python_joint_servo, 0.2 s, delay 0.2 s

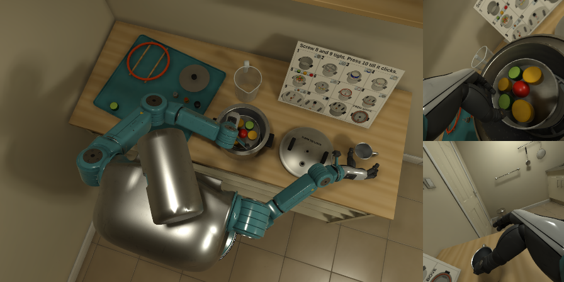R joints 4 4 37 105 -27 -45 104, 422 -603 156, 84 -29 -45, -33 -94 0, 92, tips 15 -7 124, 21 101 125, 4 100 125. L joints 67 -4 -93 93 28 -103 94, 398 -73 130, -1 14 -99, -100 -5 0, 26, tips 15 -19 124, 15 -75 125, 6 -43 74. Torso joints 418. Base. Camera -42 -202 1395, 27 14 -95, 32 -95 -5
right.servo_j([0.071, 0.076, 0.654, 1.835, -0.479, -0.791, 1.817])
right.gripper.move(0.092)
right.move_thumb(0.015, -0.007, 0.124)
right.move_index(0.021, 0.101, 0.125)
right.move_middle(0.004, 0.100, 0.125)
left.servo_j([1.173, -0.075, -1.626, 1.626, 0.493, -1.802, 1.641])
left.gripper.move(0.026)
left.move_thumb(0.015, -0.019, 0.124)
left.move_index(0.015, -0.075, 0.125)
left.move_middle(0.006, -0.043, 0.074)
torso.move(0.418)
base.move(0.000, 0.000, 0.000)

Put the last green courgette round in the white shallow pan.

right.servo_j([0.071, 0.075, 0.653, 1.834, -0.481, -0.790, 1.818])
right.gripper.move(0.093)
right.move_thumb(0.015, -0.008, 0.124)
left.servo_j([1.331, 0.060, -1.597, 1.867, 0.663, -1.895, 1.750])
left.move_thumb(0.015, -0.018, 0.124)
left.move_middle(0.006, -0.044, 0.074)
